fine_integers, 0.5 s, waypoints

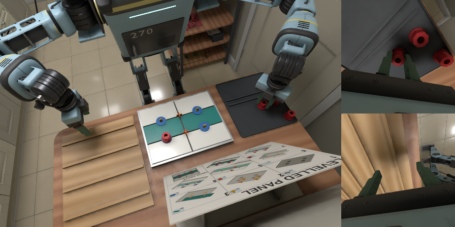R 400 -346 106, 1 1 -100, -100 0 -1, 81. L 508 330 30, 1 -1 -100, 84 54 0, 28. Base. Camera 811 -108 701, -50 9 -86, 30 95 -7
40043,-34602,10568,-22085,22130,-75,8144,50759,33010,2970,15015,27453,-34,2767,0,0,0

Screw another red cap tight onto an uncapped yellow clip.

40011,-34656,10582,-22049,22092,-173,8144,50510,28894,6970,11860,29011,-62,0,20,59,6
